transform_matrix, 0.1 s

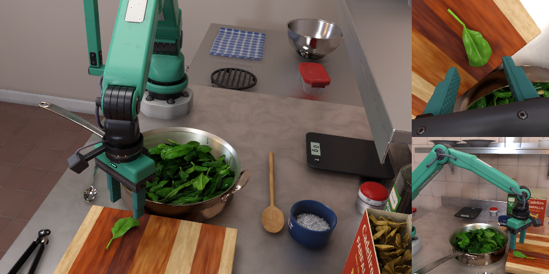R 552 63 97, -1 0 -100, -51 -86 1, 55. Camera 1128 279 659, -83 -11 -55, -17 98 6
matrix: 0.861 -0.509 -0.009 0.552 -0.509 -0.861 -0.001 0.063 -0.007 0.005 -1.000 0.097; gripper: 0.055

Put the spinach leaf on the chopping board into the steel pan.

matrix: 0.861 -0.508 -0.004 0.561 -0.508 -0.861 -0.001 0.060 -0.003 0.003 -1.000 0.087
